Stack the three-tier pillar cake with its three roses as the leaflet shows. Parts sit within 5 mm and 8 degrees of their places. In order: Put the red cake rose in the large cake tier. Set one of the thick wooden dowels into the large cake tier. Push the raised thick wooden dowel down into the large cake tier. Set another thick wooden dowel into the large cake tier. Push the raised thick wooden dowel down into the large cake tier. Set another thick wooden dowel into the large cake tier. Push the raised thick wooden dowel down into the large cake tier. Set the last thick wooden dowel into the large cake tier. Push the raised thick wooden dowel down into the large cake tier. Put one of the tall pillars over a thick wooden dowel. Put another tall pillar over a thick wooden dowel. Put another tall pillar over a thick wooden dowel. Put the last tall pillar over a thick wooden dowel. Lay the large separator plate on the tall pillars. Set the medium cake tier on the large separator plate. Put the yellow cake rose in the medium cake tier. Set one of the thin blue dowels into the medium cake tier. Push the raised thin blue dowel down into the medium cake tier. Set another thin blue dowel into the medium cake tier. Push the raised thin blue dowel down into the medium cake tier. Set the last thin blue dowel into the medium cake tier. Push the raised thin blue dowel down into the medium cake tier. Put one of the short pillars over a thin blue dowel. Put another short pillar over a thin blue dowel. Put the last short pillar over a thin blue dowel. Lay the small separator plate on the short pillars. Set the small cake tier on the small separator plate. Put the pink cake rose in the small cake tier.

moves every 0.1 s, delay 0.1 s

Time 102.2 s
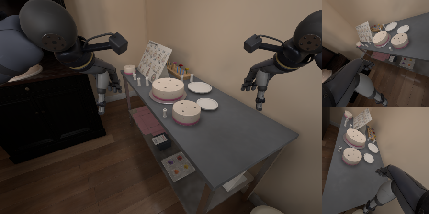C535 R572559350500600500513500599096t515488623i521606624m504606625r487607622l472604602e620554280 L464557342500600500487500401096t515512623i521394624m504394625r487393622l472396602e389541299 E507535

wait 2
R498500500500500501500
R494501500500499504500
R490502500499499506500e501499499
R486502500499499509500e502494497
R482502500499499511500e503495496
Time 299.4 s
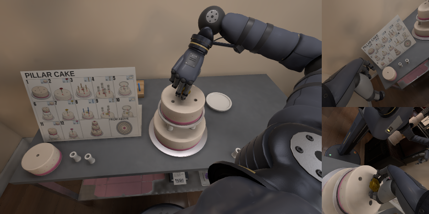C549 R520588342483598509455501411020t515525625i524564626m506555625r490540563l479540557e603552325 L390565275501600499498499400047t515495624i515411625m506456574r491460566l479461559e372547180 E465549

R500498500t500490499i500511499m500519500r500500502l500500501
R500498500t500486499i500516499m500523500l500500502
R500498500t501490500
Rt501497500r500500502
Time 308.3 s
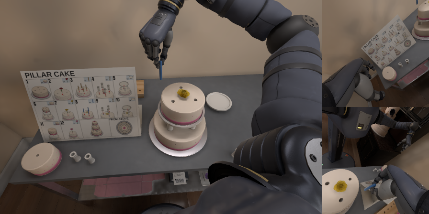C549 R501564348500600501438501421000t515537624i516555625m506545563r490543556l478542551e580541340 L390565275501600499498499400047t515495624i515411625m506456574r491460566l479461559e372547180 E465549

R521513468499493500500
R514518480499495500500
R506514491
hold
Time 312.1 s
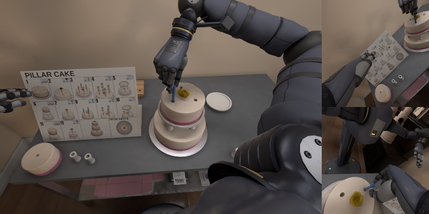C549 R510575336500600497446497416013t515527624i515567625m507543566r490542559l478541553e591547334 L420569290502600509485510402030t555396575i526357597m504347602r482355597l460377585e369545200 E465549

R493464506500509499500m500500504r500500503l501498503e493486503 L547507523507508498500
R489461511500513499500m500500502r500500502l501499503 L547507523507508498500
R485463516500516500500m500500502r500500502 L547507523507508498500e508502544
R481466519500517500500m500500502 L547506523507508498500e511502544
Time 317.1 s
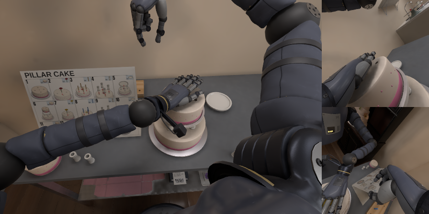C549 R492549355500600494413497450018t515524624i515570625m507543574r490541566l479539560e576535340 L523601342535585540444553436030t555396575i526357597m504347602r482355597l460377585e418575275 E465549

R470528529497516498500 L469472483499496501500
R471530529497517498500 L459478479497495502500e463479483
R472531529496518498500 L454483478496494502500e462479479
R474530528496518499500 L454484477496493503500e464478477
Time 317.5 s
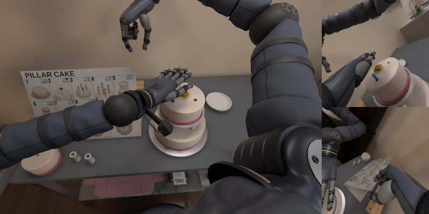C549 R480561368501599489404498472018t515524624i515570625m507543574r490541566l479539560e567536344 L509591335531586540447550431030t555396575i526357597m504347602r482355597l460377585e407568271 E465549

R476530526496518499500 L454485476495493504500e464477474
R478529524496518499500 L454486475495493504500e467475472
R478530523496518500500 L453487476494492503500
R478531523497518500500 L453487476494492503500
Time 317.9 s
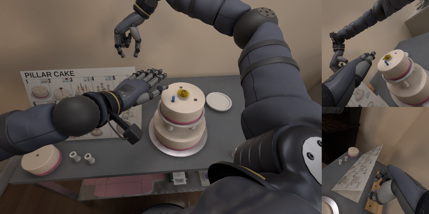C549 R470573378499598482400499498018t515524624i515570625m507543574r490541566l479539560e559539347 L489584325523590537453543423030t555396575i526357597m504347602r483355597l460377585e392558260 E465549

R479532523497518500500 L453487476494492503500
R480532522496518501500e483510504 L453488476493492504500e475476462
R480533522496518501500e482510503 L453489477493491503500e477477459
R481536522496517501500e480513503 L453489477493491503500
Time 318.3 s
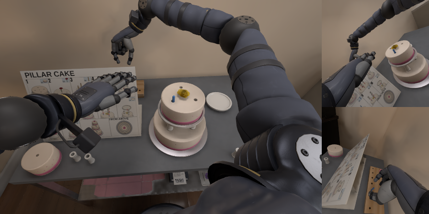C549 R461587388493597477403499524018t515524624i515570625m507543574r490541566l479539560e552544348 L468579315515594531462534414030t555396575i526357597m504347602r483355597l460377585e380550245 E465549

R481539521496517502500e481516502 L453489476493492503500
R481542520496518502500 L452488476493492503500
R483544518497517502500 L452489477494491502500
R487546515497516502500 L453490477494491502500
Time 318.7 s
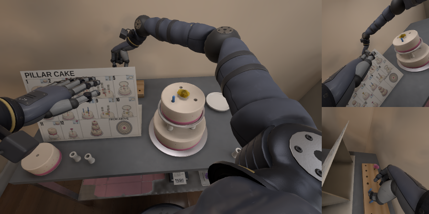C549 R452604397485595473412500548018t515524624i515570625m507543574r490541566l479539560e543550349 L447575304508597524472525407030t555396575i526357597m504347602r483355597l460377585e372543225 E465549

R491541510498513501500 L453490477493492502500
R495532505499509501500 L453490477493492501500
R499518502500505501500 L453490476494492501500e499499455
L452491476494492501500e502499458
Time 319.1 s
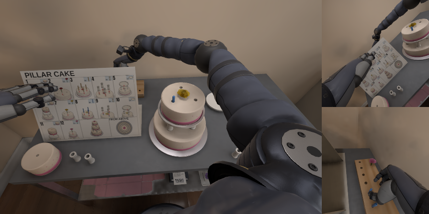C549 R449619401479594473421500562018t515524624i515570625m507543574r490541566l479539560e538559349 L427571294504599515484516403030t555396575i526357597m504347602r483355597l460377585e370543205 E465549

R500500500500500500500 L452491476494493501500
L452492477494493501500
L452492477495493501500
L453493478495494500500
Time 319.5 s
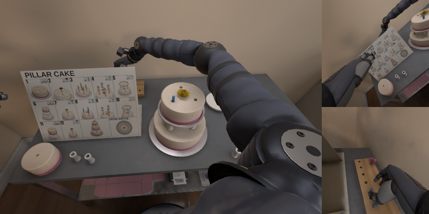C549 R449620401479594473422500562018t515524624i515570625m507543574r490541566l479539560e538560349 L406567284501600508494508400030t555396575i526357597m504347602r482355597l460377585e371544188 E465549

L460495480496495500500
L470498485497497501500
L484500492498498501500
hold
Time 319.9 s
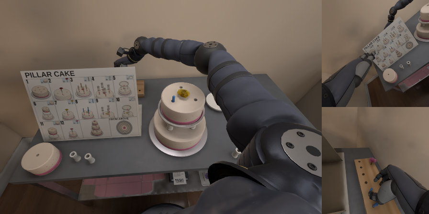C549 R449620401479594473422500562018t515524624i515570625m507543574r490541566l479539560e538560349 L391565276501600503500503400030t555396575i526357597m504347602r482355597l460377585e373546178 E465549

L500500500
hold
hold
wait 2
R500508499t500504500i500495500
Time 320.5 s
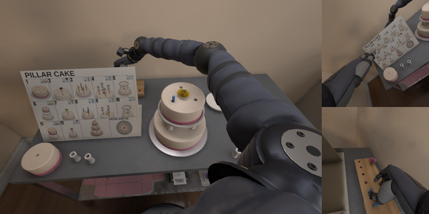C549 R449620401479594473422500562018t515524624i515570625m507543574r490541566l479539560e538560349 L390565276501600502501502400030t555396575i526357597m504347602r482355597l460377585e373546178 E465549

R500517499
R500522499t500504500i500495500e496508498
R500519500t499503500i500494500
R500512500t499503500i500495500
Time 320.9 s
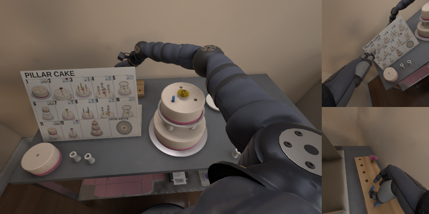C549 R449626401479594473421500562012t515527624i515566626m507543574r490541566l479539560e537563349 L390565276501600502501502400030t555396575i526357597m504347602r483355597l460377585e373546178 E465549

Rt500503500i501494500
Rt500504500i501494500
Ri500494500
Rt500504500i500494500
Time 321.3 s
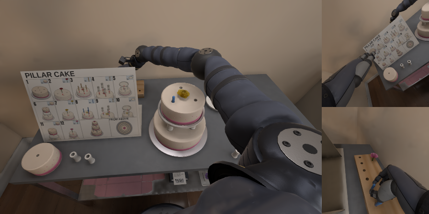C549 R449629401479594473422500562005t515531624i516559626m507544574r490541566l479539560e536565348 L390566276501600502501502400030t555396575i526357597m504347602r483355597l460377585e373546178 E465549

Rt500504500i501494499
Rt500504500
Rt500503499i501495498
Rt501507497i501492497m500500498r500500498l500501498
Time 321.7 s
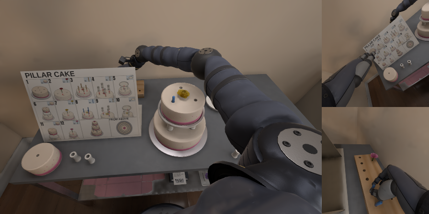C549 R449629401479594473422500562001t515533625i516554626m507544574r490541566l479539560e536565348 L390566276501600502501502400030t555396575i526357597m504347602r483355597l460377585e373546178 E465549

Rt501511496i502488496m500500497r500500497l501500497
Rm500500497l501500497
Rm500500497r500500497l501501497
Rm500500497r500500497l501500497
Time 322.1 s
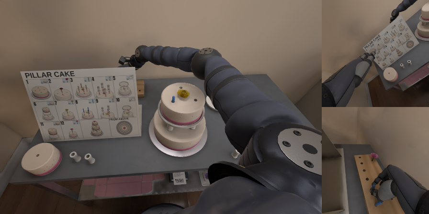C549 R449629401479594473422500562000t515534624i517553626m507544572r490541564l479539557e536565348 L390566276501600502501502400030t555396575i526357597m504347602r483355597l460377585e373546178 E465549

Rt502511497m500500497l500500498
R500498500m500500497r500500497l500500498
R500486500
R500472500m500500497r500500497l500501498
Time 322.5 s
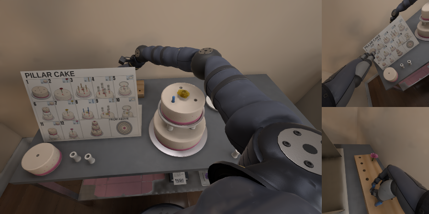C549 R449629401479594473422500562000t515534624i517553626m507544568r490541561l479540554e536564348 L390566276501600502501502400030t555396575i526357597m504347602r483355597l460377585e373546178 E465549

R501459500
R501452499m500500497r500501498l500501498
R500455500
R500466500e503480500 Le500501500
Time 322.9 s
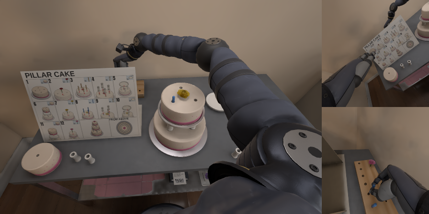C549 R449613401479594473422500562000t515534624i517553626m507544565r490541558l479541552e539556349 L390566276501600502501502400030t555396575i526357597m504347602r483355597l460377585e373546178 E465549

R500482500t502511497m500501499r499501499l500501499
hold
hold
hold
